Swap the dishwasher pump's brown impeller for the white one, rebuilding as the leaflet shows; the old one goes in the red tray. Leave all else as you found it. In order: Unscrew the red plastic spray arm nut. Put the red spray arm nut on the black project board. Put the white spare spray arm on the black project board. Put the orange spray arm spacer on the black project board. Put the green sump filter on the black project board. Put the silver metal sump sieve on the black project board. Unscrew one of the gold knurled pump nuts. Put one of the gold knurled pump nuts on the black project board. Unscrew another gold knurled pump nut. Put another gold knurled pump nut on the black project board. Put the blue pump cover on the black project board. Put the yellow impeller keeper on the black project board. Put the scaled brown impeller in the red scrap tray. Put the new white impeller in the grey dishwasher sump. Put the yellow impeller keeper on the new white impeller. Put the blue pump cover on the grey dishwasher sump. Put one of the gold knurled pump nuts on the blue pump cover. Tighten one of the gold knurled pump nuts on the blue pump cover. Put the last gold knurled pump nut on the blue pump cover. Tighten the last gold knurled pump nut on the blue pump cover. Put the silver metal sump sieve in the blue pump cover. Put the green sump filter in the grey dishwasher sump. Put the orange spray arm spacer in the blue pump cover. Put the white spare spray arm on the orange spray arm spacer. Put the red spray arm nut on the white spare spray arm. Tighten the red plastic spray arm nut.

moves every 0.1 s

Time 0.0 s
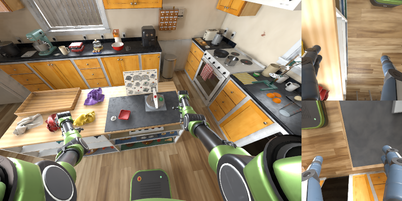C551 R568720378500600500494500600126t500425646i512574647m488574647e559634315 L344720324500600500506500400126t500575645i512426647m488426647e401644281 E496551

R501499498t500501500i500499500m500499500 L501499499
R507498505504503498500t500509500i500491500m500491500 L501499501502500501500
R515496515509508494500t500512500i500488500m500488500 L501500504504499503500
R524494523513514491500t500511499i500489499m500489499 L503501506506499505500
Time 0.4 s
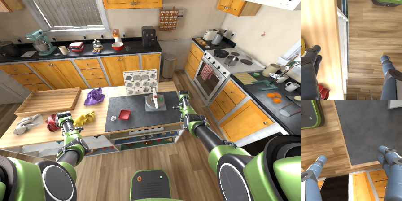C551 R570719381504600505498495600111t500435646i512563647m488563647e560635314 L344720325499600502507502400126t500575645i512426647m488426647e402644281 E496551

R530492524515518490500t500510499i500490499m500490499 L504500507507498506500
R534491521515521489500t500511500i500489500m500489500 L505499507507498506500
R536491518515523489500t500512500i500488500m500488500 L506499507507498505500
R537490515515524489500t500512500i500488500m500488500 L507498507508497505500
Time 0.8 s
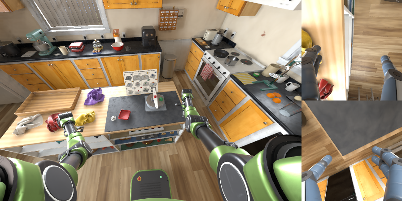C551 R581717389519596519520477595084t500449645i512550647m488550647e562636313 L345721328492599510509510401126t500575645i512426647m488426647e406648278 E496551

R539490512515526489500t500512500i500488500m500488500 L508498506508497505500
R540489508515527489500t500512500i500488500m500488500 L509496506508497506500
R541487505515529490500t500512500i500488500m500488500 L510495506509497506500
R542487501515531491500t500504500i500498500m500498500 L511494506509496506500
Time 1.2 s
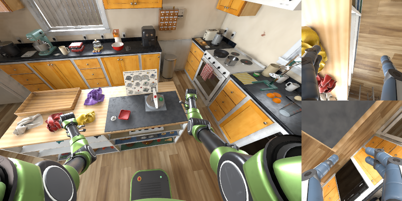C551 R595713393537589525544459580056t500463645i512536647m488536647e565639309 L348720330485597519511521403126t500575645i512426647m488426647e411652274 E496551

R542486498515532491500t500511498i500492499m500492499 L511493505509496505500
R541486495515533492500t500504500i500496500m500496500 L512492504509496505500
R540486491515534492500t500504500i500495500m500495500 L513491503510496505500
R539486487515535494500t500509499i500493499m500493499 L514489503510496505500
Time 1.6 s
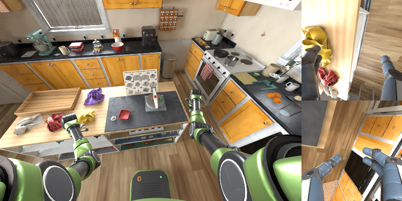C551 R609709391555581522565443550045t500469645i512531646m488531646e567642305 L351717332478594528514531406126t500575645i512426647m488426647e417656269 E496551

R537486484515536495500t500523493i500483496m500483496 L515487502511496505500
R535486481515537496500t500506499i500495499m500495499 L515486501510495504500
R533487478516537497500t500491502i500505501m500505501 L516485500510495504500
R530488475515538498500 L517484499510495504500
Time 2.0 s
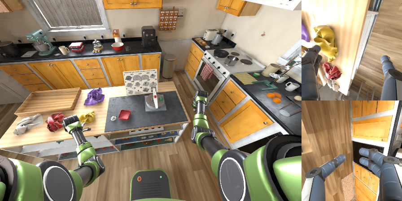C551 R620704385565575510575434510034t500475644i512526645m488526645e570645300 L356712333472589537517543411126t500575645i512426647m488426647e423659263 E496551

R527488473516538499500i500506502m500506502 L517483499511496504500
R524489472515538500500 L518482498511496503500
R521490471515538501500 L518481496511496503500
R518491471515538502500 L519480495511496502500
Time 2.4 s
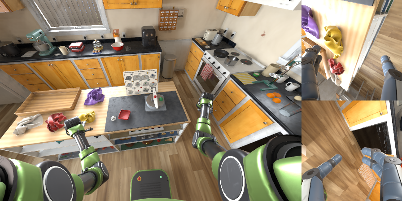C551 R628701376565575494570437466043t500469645i512530647m488530647e571649294 L361707333466582546520554418126t500575645i512426647m488426647e429662256 E496551

R515493471516537503500 L519478494511495502500
R512493472516536505500 L520477494510495502500
R509494473516536506500 L520476493510496502500
R507493474516535507500 L520476492510496502500
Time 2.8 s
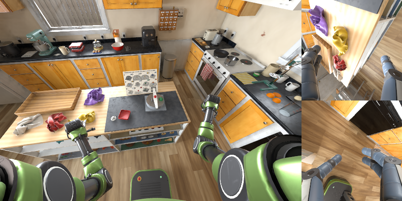C551 R632699368558580484554448434044t500469645i512530647m488530647e572652288 L367700332462577552522562425126t500575645i512426647m488426647e435663249 E496551

R504494475516535507500 L520476491510496501500
R502494477516533508500 L520476490510496501500
R499494478515532508500 L520475490510496501500
R498494480515531509500 L519475489509497501500
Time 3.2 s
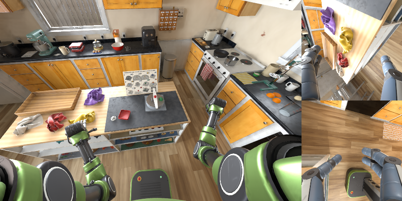C551 R632697360541589480524468408044t500469645i512530647m488530647e571655281 L374691329458569559525571435126t500575645i512426647m488426647e441664241 E496551

R497494482515530509500 L519475489509497500500
R496493484515529510500 L519475488508497500500
R495493486514527510500 L519476488508497499500
R494492487514525510500 L518476488508497499500
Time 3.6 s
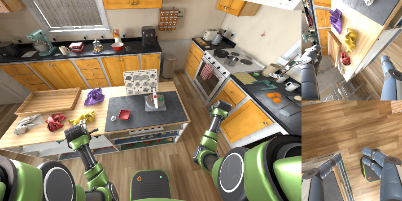C551 R630696355524596485495485401044t500469645i512530647m488530647e570658276 L381683326456563564527577442126t500575645i512426647m488426647e446664234 E496551

R493492488513524510500 L517477488508497499500
R493492489512523510500 L517478487507498499500
R493492489512521511500 L516479487506498499500
R492492489510519511500 L516480487505498499500
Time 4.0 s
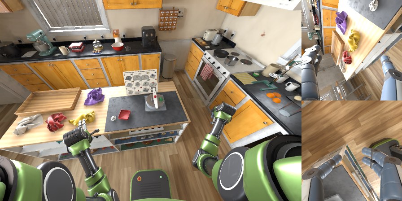C551 R628693352510599494470497405044t500469645i512530647m488530647e569659271 L386675322455559567529581449126t500575645i512426647m488426647e450663229 E496551

R490493488508518511500 L515482487504498498500
R491494490506514508500 L512486489
L506492493502499499500
hold
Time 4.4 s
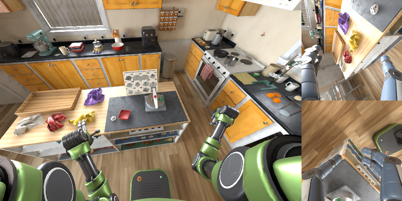C551 R625692350501600500457500410044t500469645i512530647m488530647e567660268 L390671319455557568531582452126t500575645i512426647m488426647e452662225 E496551

R499499499500501501500 L500499499
hold
hold
hold
hold
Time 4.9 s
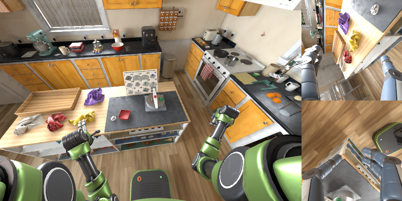C551 R625692350500600500456500410044t500469645i512530647m488530647e568660268 L390671319454557568531582452126t500575645i512426647m488426647e452662224 E496551

R500498498 L499500497
R499498497
hold
hold
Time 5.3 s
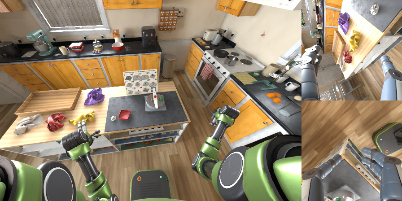C551 R625692349500600500456500410044t500469645i512530647m488530647e567660267 L390671319454557568531582452126t500575645i512426647m488426647e452662224 E496551

R500499499
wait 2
B500500501
B500497505
B501493514
B502488524
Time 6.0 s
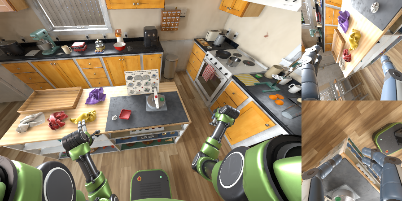C551 R626691349500600500456500410044t500469645i512530647m488530647e568660267 L390671319455557568532582453126t500575645i512426647m488426647e453662225 E496551

B503484534
B503479543
B504475551
B505472559
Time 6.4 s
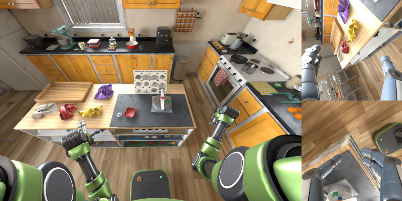C551 R625691349500600500456500410044t500469645i512530647m488530647e567660266 L390671319455557568532582452126t500575645i512426647m488426647e451662225 E496551

B506469566
B506466571
B506463576
B507462580
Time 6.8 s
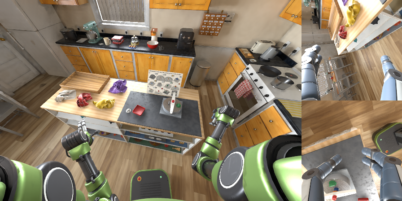C551 R625691349500600500456500410044t500469645i512530647m488530647e567660265 L390671319455557568532582452126t500575645i512426647m488426647e451662226 E496551

B508461582
B508460583
B508460584
B508461583
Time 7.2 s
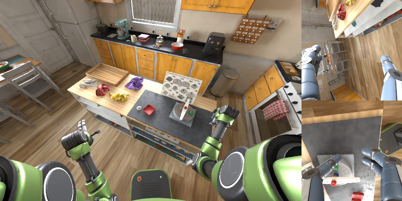C551 R625692350500600500456500410044t500469645i512530647m488530647e567660265 L390671319454557568531582452126t500575645i512426647m488426647e450662226 E496551

B507462580
B507463576
B506466572
B506469566
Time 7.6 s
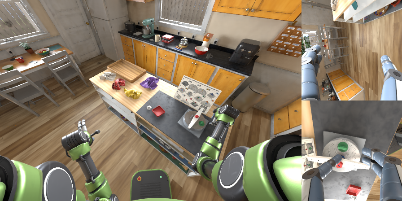C551 R625692349500600500456500410044t500469645i512530647m488530647e566660266 L390671319454557568531582452126t500575645i512426647m488426647e450662225 E496551

B505472559
B504475552
B503479544
B502483535
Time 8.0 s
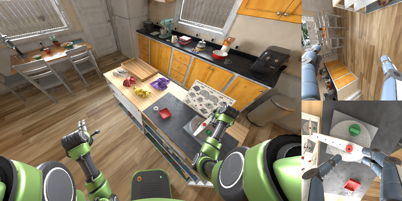C551 R625692349500600500456500410044t500469645i512530647m488530647e567660266 L390671319454557568531582452126t500575645i512426647m488426647e451662224 E496551

B502488525
B501493516
hold
hold
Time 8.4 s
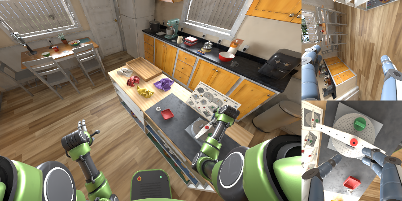C551 R625692349500600500456500410044t500469645i512530647m488530647e567660267 L390671319454557568531582452126t500575645i512426647m488426647e452662224 E496551

hold
hold
hold
hold
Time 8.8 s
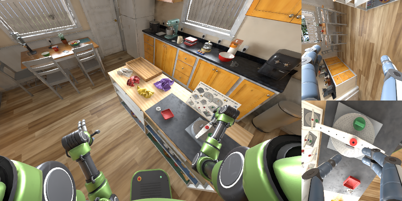C551 R625691349500600500456500410044t500469645i512530647m488530647e568660268 L390671319454557568532582452126t500575645i512426647m488426647e453662224 E496551

R500502499 L500502499
R499509499e500509500 L499509499e500509500
R499518499e500518500 L499519499e500518500
R499527499e500526500 L499528499e500525499
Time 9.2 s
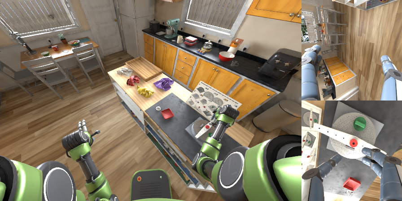C551 R625692349500600500456500410044t500469645i512530647m488530647e567659267 L390672319454557568532582452126t500575645i512426647m488426647e452661224 E496551

R499531499e500528499 L499531499e501527498
R500530499e500528499 L500530499e501527498
R500526499e500527500 L500526498e500527500
R500517498e501524502 L500518498e498525503
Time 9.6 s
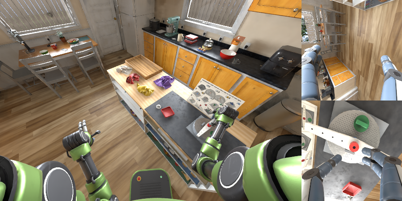C551 R625693349500600500456500410044t500469645i512530647m488530647e567659267 L390672319454557568531582452126t500575645i512426647m488426647e453661223 E496551

hold
hold
hold
hold
E498500
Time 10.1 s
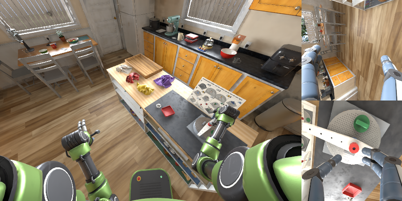C551 R625691349500600500456500410044t500469645i512530647m488530647e568660268 L390671319454557568532582452126t500575645i512426647m488426647e452662224 E496551

E482502
E454505
E418508
E388511
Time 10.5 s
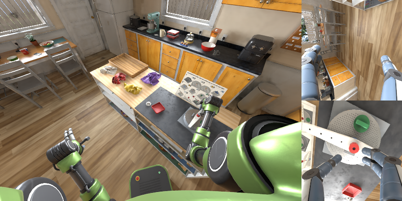C552 R598691373500600500476500403044t500469645i512530647m488530647e559660281 L374671295441557557541582460126t500575645i512426647m488426647e455662215 E484552

E370513
E368513
E382512
R500499499 E411509
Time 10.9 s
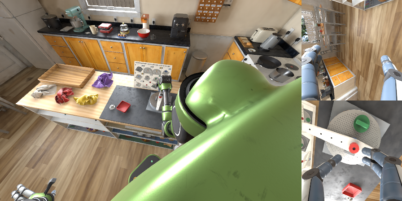C555 R511690405500600500529500404044t500469645i512530647m488530647e525659306 L360670223420557519555582487126t500575645i512426647m488426647e470661196 E454555

hold
hold
hold
hold
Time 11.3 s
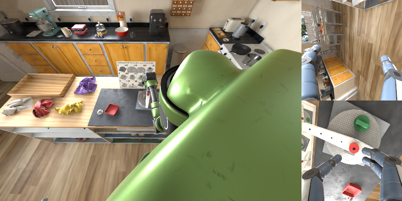C556 R490690406500600500541500409044t500469645i512530647m488530647e515659309 L362669206418557509557582494126t500575645i512426647m488426647e475660193 E446556

hold
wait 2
R503505497
R505512496500501500500
R506521496500502500500
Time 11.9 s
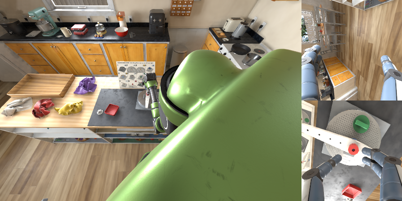C556 R490692405500600500541500409044t500469645i512530647m488530647e515659308 L362669206418557509557582494126t500575645i512426647m488426647e475660193 E446556

R504526497
R502524498
R501518498
R500510499
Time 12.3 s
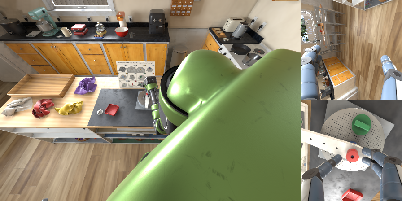C556 R491700405500600499540499408044t500469645i512530647m488530647e516660306 L362669206418557509557582494126t500575645i512426647m488426647e475660193 E446556

R500504499
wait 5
R500499499
hold
hold
R500499499t500508501i500491500m500491500
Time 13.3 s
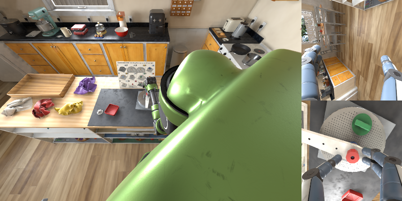C556 R491701405500600500540500408044t500469645i512530647m488530647e516660306 L362669206418557509557582494126t500575645i512426647m488426647e475660193 E446556

Rt500511501i500487500m500487500
Rt500512500i500488500m500488500
Rt500505499i500495499m500495499
Rt500509496i500493497m500492497
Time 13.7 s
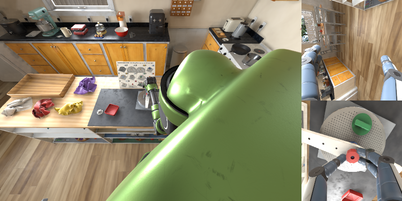C556 R491700405500600500540500408022t500480646i512519647m488520647e516660306 L362669206418557509557582494126t500575645i512426647m488426647e475660193 E446556

Rt500514493i500488495m500488495
R500499500501498500500t500515493i500488495m500487495
R500498499501494500500t500515494i500488496m500487496
R500498499501488500500
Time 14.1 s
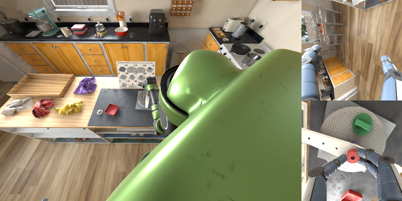C556 R490701405500600500541500409019t500482644i512518646m488518646e516660305 L362669206418557509557582494126t500575645i512426647m488426647e475660193 E446556

R500498499500480500500t500514495i500487496
R500498499500469500500
R500498499500458500500
R500498498500449501500
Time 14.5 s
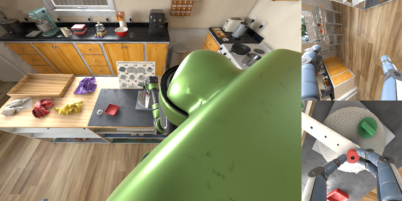C556 R490701405501600500566499425019t500482644i512518646m488518646e517659308 L362669206418557509557582494126t500575645i512426647m488426647e475660193 E446556

R500498498500444501500
R500498498500442501500
R500498498500442501500
R500498498500442501500t500512496i500490497m500490497
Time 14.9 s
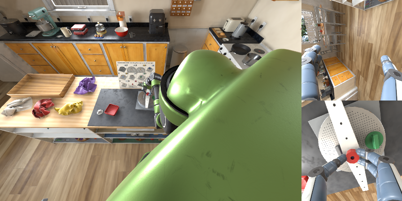C556 R490701404501600500598499479019t500482644i512517646m488518646e517657315 L362669206418557509557582494126t500575645i512426647m488426647e475660193 E446556

R500498498500442501500t500514495i500489496m500488496
R500498498500452501500t500510497i500492497m500492497
R500498499500470501500m500491497
hold
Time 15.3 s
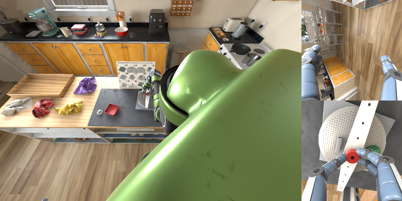C556 R490701404500600500594500534019t500481645i512518646m488518646e516653324 L362669206418557509557582494126t500575645i512426647m488426647e475660192 E446556

Rt500512496i500491497m500490497
R500498499500499500500m500489496
Rt500514495i500489496
Rt500510496i500492497m500491497
R500498499500502500500t500503499i500497499m500497499
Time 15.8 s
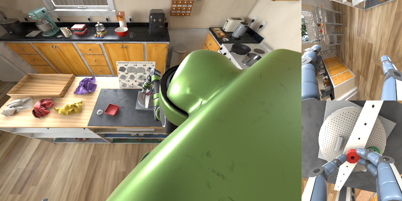C556 R490701404500600500593500538019t500482645i512518646m488518646e516653325 L362669206418557509557582494126t500575645i512426647m488426647e475660193 E446556

R500498499500506500500t500499500i500501500m500501500
R500498499500518500500t500498500i500502500m500502500
R500498499500532500500t500497500i500503500m500503500
R500499499500549500500t500496500i500504500m500503500
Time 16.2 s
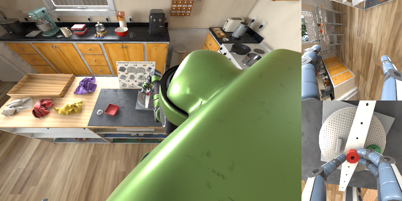C556 R490700404500600500596500528023t500479645i512519646m488521647e517654323 L362669206418557509557582494126t500575645i512426647m488426647e475660193 E446556

R501499499500562500500t500497500m500503500
R501499499501569500500i500503500
R501499499501572500500t500499500
R500499500501573500500t500499500
